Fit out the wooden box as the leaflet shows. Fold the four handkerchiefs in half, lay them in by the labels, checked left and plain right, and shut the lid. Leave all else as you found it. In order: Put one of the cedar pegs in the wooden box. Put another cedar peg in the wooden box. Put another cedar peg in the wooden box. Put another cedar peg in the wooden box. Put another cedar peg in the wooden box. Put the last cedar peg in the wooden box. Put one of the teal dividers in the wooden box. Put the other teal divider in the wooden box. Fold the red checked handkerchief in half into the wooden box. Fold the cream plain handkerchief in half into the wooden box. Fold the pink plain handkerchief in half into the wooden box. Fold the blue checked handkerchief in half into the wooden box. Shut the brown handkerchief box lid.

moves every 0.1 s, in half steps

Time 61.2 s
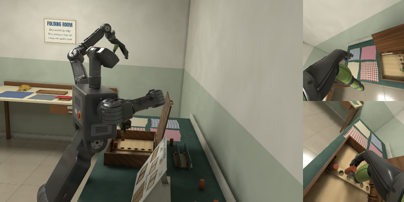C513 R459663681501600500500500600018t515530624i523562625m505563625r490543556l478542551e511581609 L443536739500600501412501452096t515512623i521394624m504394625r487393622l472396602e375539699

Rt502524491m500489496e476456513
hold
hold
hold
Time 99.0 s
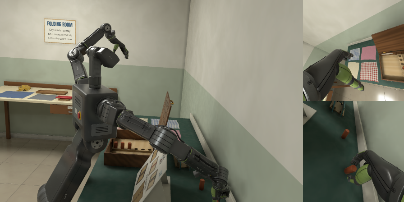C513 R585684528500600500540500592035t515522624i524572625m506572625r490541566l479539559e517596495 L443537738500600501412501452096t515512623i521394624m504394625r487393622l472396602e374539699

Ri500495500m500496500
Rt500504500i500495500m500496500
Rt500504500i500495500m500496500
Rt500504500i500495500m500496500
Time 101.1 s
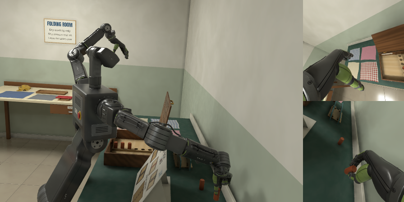C513 R585665528500600500540500591019t515530624i524562625m506564624r490541557l479541552e511591489 L443536738500600501412501452096t515512623i521394624m504394625r487393622l472396602e374539699

R484392502t502518494m499492497
R476394502t502519494i498490497r499501499
R469394504t502521493i498489497m500491497r500501499
R466394504t503523492i498488496m500489496
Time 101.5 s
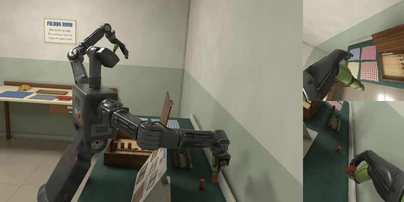C513 R580642529500600500540500591018t515530624i524562625m506564625r490542556l478541551e503588483 L443536738500600501412501452096t515512623i521394624m504394625r487393622l472396602e374539699

R465396505
R465398508r500501500
R461402512t502523492i497488496
R454416522
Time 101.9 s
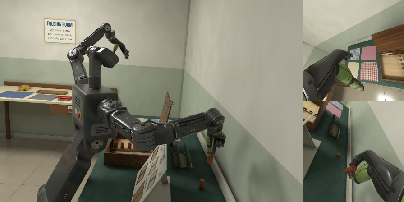C513 R572621531500600500541500591018t516530624i524562625m506564625r490543556l478541551e498588480 L443536738500600501412501452096t515512623i521394624m504394625r487393622l472396602e374539699

R446432537500502500500
R436450552
R428464564500502503500
R422472570500502503500
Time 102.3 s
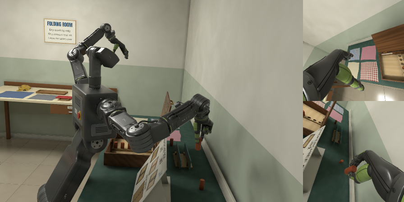C513 R558611543500600500542500591018t516530624i523562625m506564625r490543556l478541551e495588478 L443536738500600501412501452096t515512623i521394624m504394625r487393622l472396602e374539699

R423474573500504500500
R423474573
R423474573501502501500
R425478573501504501500
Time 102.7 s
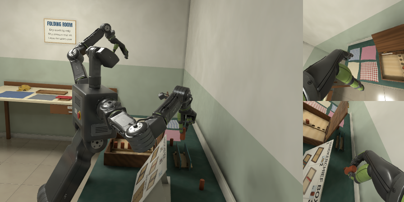C513 R542605558501600500544500590018t516530624i523562625m506564625r490543556l478541551e495588478 L443536738500600501412501452096t515512623i521394624m504394625r487393622l472396602e374539699

R428482575501506501500
R434492581501508501500
R440502586501512501500
R446510592501514501500e562464545
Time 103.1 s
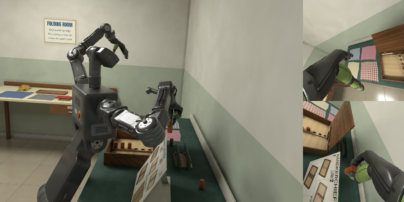C513 R528605576501600500551500586018t516530624i523562625m506564625r490543556l478541551e504584484 L443536738500600501412501452096t515512623i521394624m504394625r487393622l472396602e374539699

R450514593501516501500e569450561
R450514593501516501500
R447518593501516501500
R450516593501516501500
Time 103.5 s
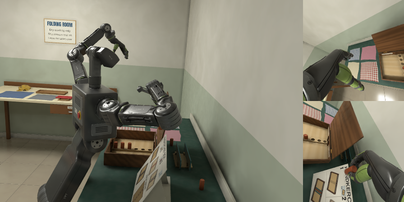C513 R517608597500600500560500580018t516530624i523562625m506564625r490543556l478541551e520573500 L443537739500600501412501452096t515512623i521394624m504394625r487393622l472396602e374539699

R450516593501516501500
R450518593501518501500e554444646
R450520593500518500500e539446653
R453526590500516500500t501523492
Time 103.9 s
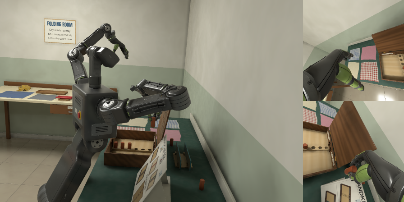C513 R507613617500600499570501572018t516530624i523562625m506564625r490543556l478541551e532561531 L443537739500600501412501452096t515512623i521394624m504394625r487393622l472396602e374539699

R455536587501514501500
R458544584503514500500
R464550582503516500500
R465552583500516500500e481514631
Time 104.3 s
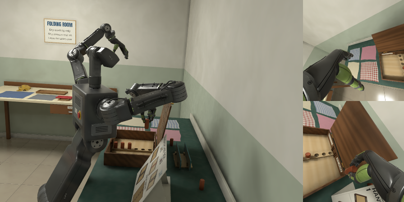C513 R498623636500600500577500563018t515530624i523562625m506564625r490543556l478541551e533561562 L443537739500600501412501452096t515512623i521394624m504394625r487393622l472396602e374539699

R465552583500514500500e470520624
R465552583501514499500e466528614
R465552583503514500500e460534606
R467554581503514500500e460556597
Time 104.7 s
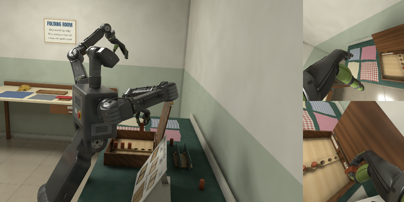C513 R491635655500600500584500555018t515530624i523562625m506564625r490543556l478541551e526566587 L443537739500600501412501452096t515512623i521394624m504394625r487393622l472396602e374539699

R468556580503514500500e464590587
R474564574500510500500e464612573
R479570571500506500500e462620558 Le501502501
R483576564e459624541
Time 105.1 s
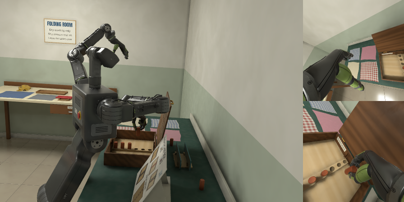C513 R485650672500600499587501549018t515530624i523562625m506564625r490543556l478541551e518588603 L443537739500600501412501452096t515512623i521394624m504394625r487393622l472396602e374539699

R486578558503502500500e455614529
R491566544e459588519
R495546528e468560514
R499520513e485528505
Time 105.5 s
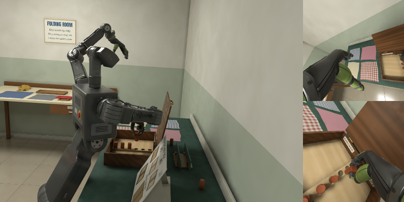C513 R483662681500600500588500548018t515530624i523562625m506564625r490543556l478541551e510607608 L443537739500600501412501452096t515512623i521394624m504394625r487393622l472396602e374539699

Re493512502
hold
hold
hold
hold
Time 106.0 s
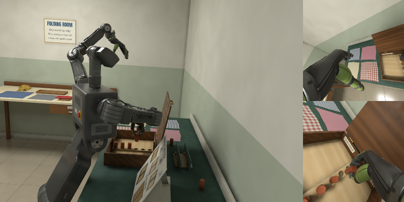C513 R483663681500600500587500549018t515530624i523562625m506564625r490543556l478541551e509608608 L443537739500600501412501452096t515512623i521394624m504394625r487393622l472396602e374539699

hold
R500498494
hold
hold
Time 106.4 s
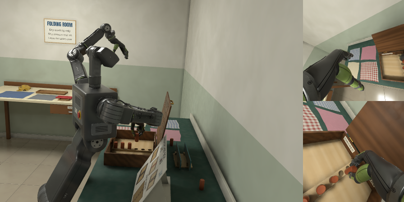C513 R484663681500600500587500549018t515530624i523562625m506564625r490543556l478541551e509608607 L443537739500600501412501452096t515512623i521394624m504394625r487393622l472396602e374539699

hold
R499508499
R499520499e490526499
R500530500e486542495
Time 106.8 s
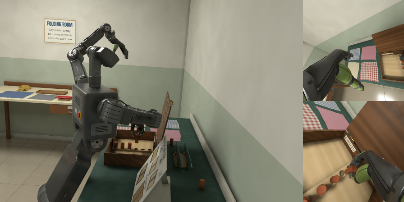C513 R483666681500600500587500549018t515530624i523562625m506564625r490543556l478541551e509611607 L443537739500600501412501452096t515512623i521394624m504394625r487393622l472396602e374539699

R501534499e486546492
R501538499e484546490
R500538497e481546491
R500528497e483536492
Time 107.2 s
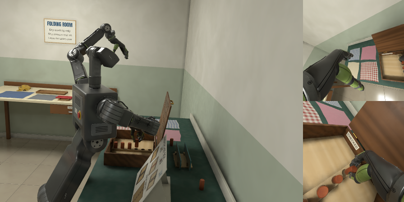C513 R484674681500600500587500549018t515530624i523562625m506564625r490543556l478541551e506621605 L443537739500600501412501452096t515512623i521394624m504394625r487393622l472396602e374539699

R499520499e487526493
hold
hold
hold
hold
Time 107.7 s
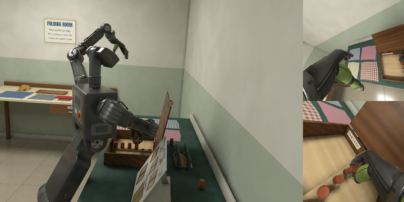C513 R484676682500600500587500549018t515530624i523562625m506564625r490543556l478541551e504624604 L443537739500600501412501452096t515512623i521394624m504394625r487393622l472396602e374539699

R500500497
R500502497
R498506496t500522492i499489496m500489495e490514499
R498508496e489522495
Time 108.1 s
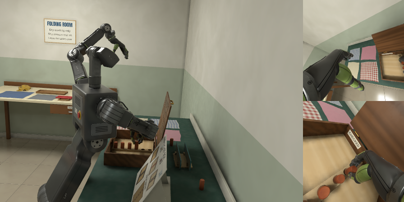C513 R483677681500600500587500549018t514530624i524561625m506564625r490543556l478541551e504625604 L443537739500600501412501452096t515512623i521394624m504394625r487393622l472396602e374539699

R500508497e489520495
R500508497
R500506497
R500508497
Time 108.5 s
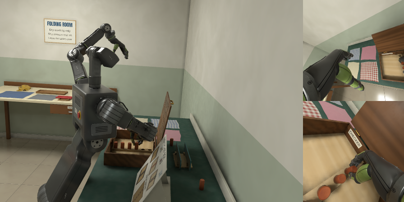C513 R484679681500600500587500549017t514530624i524561625m506564625r490543556l478541551e502628603 L443537739500600501412501452096t515512623i521394624m504394625r487393622l472396602e374539699

R500508497t503522492m500488495
R500508497
R500508497
R500508497
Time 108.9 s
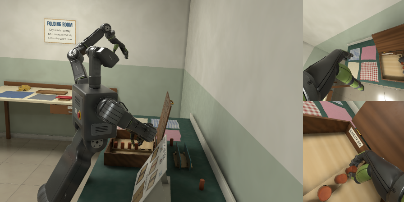C513 R483681682500600500587500549017t515530624i524561625m506564624r490543556l478541551e502629602 L443537739500600501412501452096t515512623i521394624m504394625r487393622l472396602e374539699

R500508497e491512497
R500498497e497500503
hold
hold
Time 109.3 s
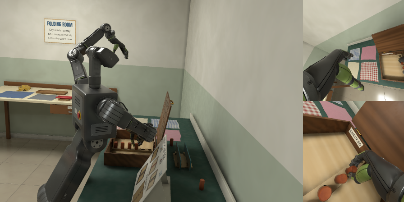C513 R483681682500600500587500549017t515530624i524561625m506564624r490543556l478541551e502629602 L443537739500600501412501452096t515512623i521394624m504394625r487393622l472396602e374539699

hold
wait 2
Rt503521493i498491497m499489495
Rt501510498i499496499m500495498
Rt500499500i500501500m500501500
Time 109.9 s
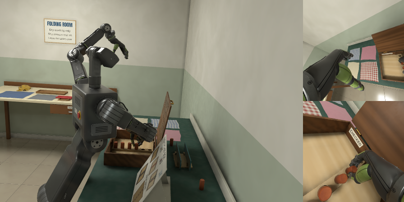C513 R483681682500600500587500549018t515530624i524561625m506564624r490543556l478541551e502629602 L443537739500600501412501452096t515512623i521394624m504394625r487393622l472396602e374539699

Rt500498500i500503500m500503500
Rt500496500i500504500m500505500
Rt500494500i500508500m500506500r500499502l500499502
R500498497m500504500r500498506l500499503
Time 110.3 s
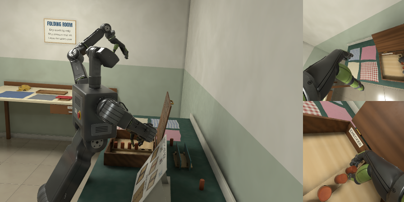C513 R484681682500600500587500549027t515525624i524566625m506569624r490543556l478541552e502629602 L443537739500600501412501452096t515512623i521394624m504394625r487393622l472396602e374539699

Rt500497500i499505500r500499504l501497504
Rm500500501r500497504l501499505
Rr500498504
hold
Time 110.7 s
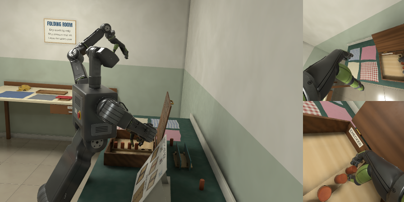C513 R484682681500600500587500549034t515522624i523571625m506571625r490540563l479539557e502629602 L443537739500600501412501452096t515512623i521394624m504394625r487393622l472396602e374539699

Rl500500502
Rr500501502
hold
Re506480508
Re516454518
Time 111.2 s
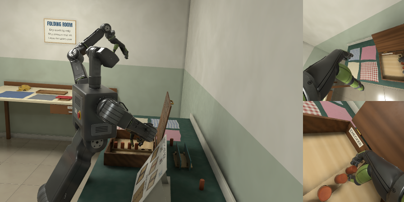C513 R484682681500600500587500549034t515522624i523571625m506571625r490540566l478539559e502628603 L443537739500600501412501452096t515512623i521394624m504394625r487393622l472396602e374539699

R499496499e520438522
Re516432526
Re509430528
Re502432527
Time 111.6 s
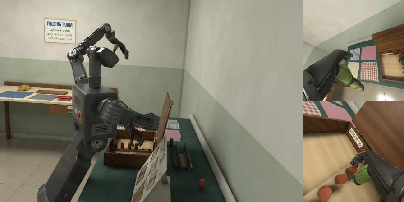C513 R484682682500600500587500549034t515522624i523571625m506571625r490540566l478539559e506614608 L443537739500600501412501452096t515512623i521394624m504394625r487393622l472396602e374539699

Re495428528
Re489428529
Re486442523
hold
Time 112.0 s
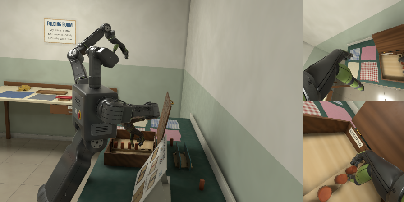C513 R484682682500600500587500548034t515522624i523571625m506571625r490540566l478539559e504600614 L443537739500600501412501452096t515512623i521394624m504394625r487393622l472396602e374539699

hold
hold
R500494497
R498472496e507500496
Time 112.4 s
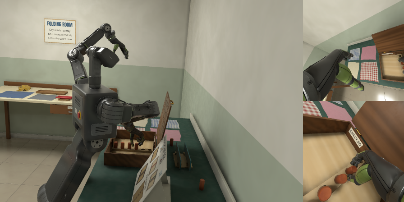C513 R484681681500600500587500549034t515522624i523571625m506571625r490540566l478539559e504599614 L443537739500600501412501452096t515512623i521394624m504394625r487393622l472396602e374539699

R498444496e518504487
R500418492500498500500e530508474
R501402484500494500500e532508472
R504396476500492500500e532510470
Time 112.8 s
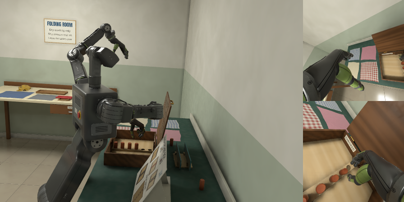C513 R484663680500600500586500551034t515522624i523571625m506571625r490540566l478539559e510599609 L443537739500600501412501452096t515512623i521394624m504394625r487393622l472396602e374538699

R505398469500490500500e533496471
R506402462500488500500e535472472
R507406455500486500500e537446469
R511414445500484500500e541440459
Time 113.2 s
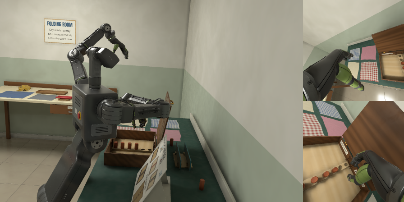C513 R486642671500600501581500559034t515522624i523571625m506571625r490540566l478539559e519594602 L443537739500600501412501452096t515512623i521394624m504394625r487393622l472396602e375539699

R517428433500484500500e543440449
R524442420500486500500e548442432
R532452412500486500500e548452421
R532460406497486500500e546472411
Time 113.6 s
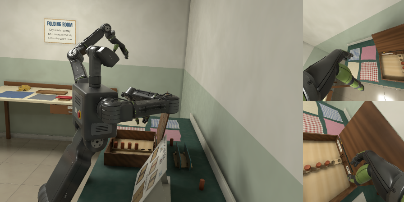C513 R491630654500600501574499567034t515522624i523571625m506571625r490540566l478539559e529582587 L443537739500600501412501452096t515512623i521394624m504394625r487393622l472396602e374539699

R532458406499486499500e539478407
R532460406500486500500e533484399
R532456406500486500500e527484390
R533458404499486501500e518488382
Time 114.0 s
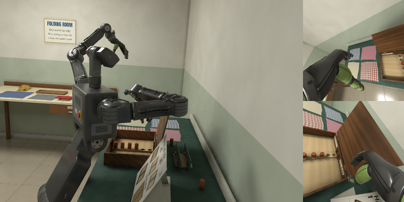C513 R498622634500600501566499575034t515522624i523571625m506571625r490540566l478539559e537578564 L443537739500600501412501452096t515512623i521394624m504394625r487393622l472396602e374539699

R533460404497486500500e511486372
R534460406499486499500
R535460409500486500500e490510366
R542466410499486501500e477524365
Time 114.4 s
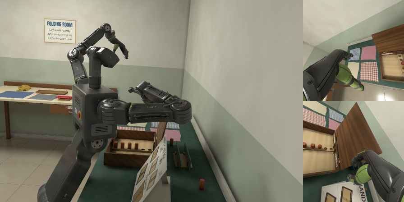C513 R506613615500600501558499581034t515522624i523571625m506571625r490540566l478539559e537578536 L443537739500600501412501452096t515512623i521394624m504394625r487393622l472396602e374539699

R552474414499486501500e461524364
R562484421500486500500
R572490425499488499500
R576494426499488499500
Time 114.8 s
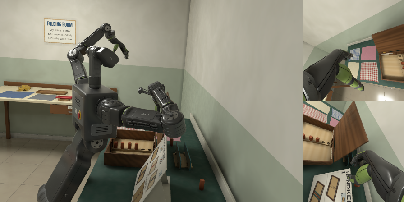C513 R520610598500600500550500587034t515522624i523571625m506571625r490540566l478539559e527583507 L443537739500600501412501452096t515512623i521394624m504394625r487393622l472396602e374539699

R577494427500486500500
R580498430500486500500
R583502436499488499500
R586508447499490499500
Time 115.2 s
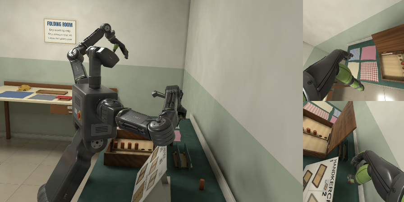C513 R538610584499600500542500591034t515522624i523571625m506571625r490540566l478539559e514586492 L443537738500600501412501452096t515512623i521394624m504394625r487393622l472396602e374539699

R589516455499490499500
R594524465499490499500
R596528472501492499500
R597530476501494499500
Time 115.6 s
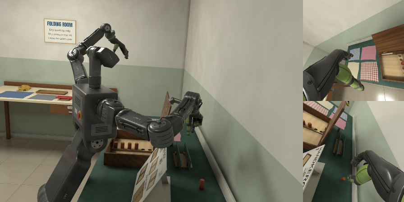C513 R559616577499600501536499593034t515522624i523571625m506571625r490540566l478539559e514588491 L443537739500600501412501452096t515512623i521394624m504394625r487393622l472396602e374539699

R594528476499494499500
R573522481499494499500e522504521
R549514486e514496514
R522506491500498497500e504496504
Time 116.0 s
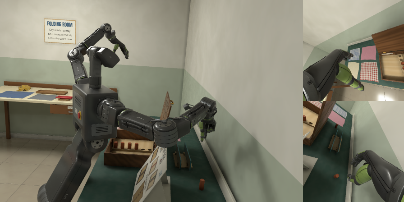C513 R573621573499600500533500594034t515522624i523571625m506571625r490540566l478539559e518589496 L443537739500600501412501452096t515512623i521394624m504394625r487393622l472396602e374539699

R504500496e500500500
Re500506503
hold
hold
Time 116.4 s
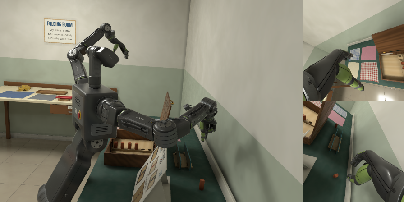C513 R573621573500600500532500595034t515522624i523571625m506571625r490540566l478539559e518590496 L443536738500600501412501452096t515512623i521394624m504394625r487393622l472396602e374539699

hold
R497500503
R497510506501498501500
R497524511503496503500e504496504
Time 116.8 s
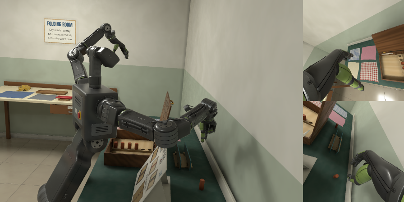C513 R573623574499600501531500595034t515522624i523571625m506571625r490540566l478539559e519590496 L443537739500600501412501452096t515512623i521394624m504394625r487393622l472396602e374539699

R499536518503494503500e507494507
R502546521504492504500e509496508
R502558521504492504500e510498510
R500566520506494503500e512496511
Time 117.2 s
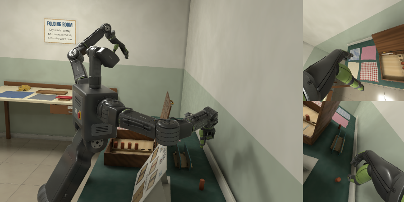C513 R574634579496600503526498596034t515522624i523571625m506571625r490540566l478539559e520589498 L443537739500600501412501452096t515512623i521394624m504394625r487393622l472396602e374539699

R502572516504496501500e510496510
R503576508e512496514
R507576501e512496514
R508576494499502499500e512494514
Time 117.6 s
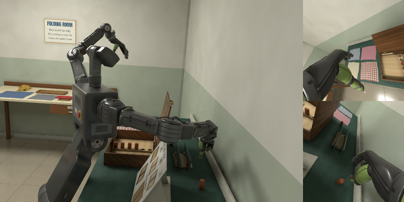C513 R575651581495600504525497597034t515522624i523571625m506571625r490540566l478539559e523588501 L443537739500600501412501452096t515512623i521394624m504394625r487393622l472396602e374539699

R508572486497504497500e509492511
R508560480497504494500e507492510 Le501498499
R509550476497504494500e506492511
R509542476496504496500e504498507
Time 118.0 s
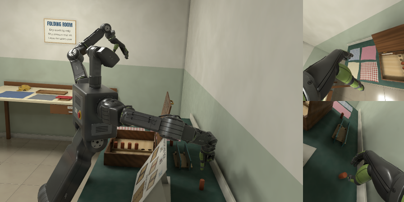C513 R577664576498600502528499596034t515522624i523571625m506571625r490540566l478539559e524587503 L443537739500600501412501452096t515512623i521394624m504394625r487393622l472396602e374539699

R507528481496504496500e502500504
R503518489497502497500e502496504
hold
hold
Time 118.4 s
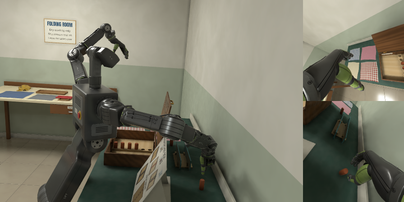C513 R578668574500600500529500596034t515522624i523571625m506571625r490540566l478539559e525586504 L443537739500600501412501452096t515512623i521394624m504394625r487393622l472396602e374539699

hold
hold
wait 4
R497510500t500497500i500503500m500504499
R499524501m500504499
